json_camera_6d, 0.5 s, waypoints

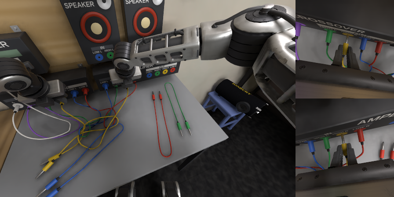R -99 -61 525, -16 28 95, 94 -26 24, 12. L -349 10 462, -15 31 94, 94 -26 23, 12. Base. Head 0 49. Camera 1244, 0 -66 -75
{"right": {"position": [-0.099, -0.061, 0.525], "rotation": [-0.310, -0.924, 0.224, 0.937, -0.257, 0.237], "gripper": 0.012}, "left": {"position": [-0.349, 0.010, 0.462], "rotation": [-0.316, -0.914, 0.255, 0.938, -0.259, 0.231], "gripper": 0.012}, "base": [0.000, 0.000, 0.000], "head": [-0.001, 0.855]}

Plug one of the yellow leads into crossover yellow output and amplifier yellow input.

{"right": {"position": [-0.103, -0.072, 0.533], "rotation": [-0.314, -0.924, 0.218, 0.937, -0.264, 0.229], "gripper": 0.000}, "left": {"position": [-0.359, -0.009, 0.477], "rotation": [-0.312, -0.916, 0.253, 0.939, -0.258, 0.228], "gripper": 0.000}, "base": [0.000, 0.000, 0.000], "head": [-0.001, 0.854]}
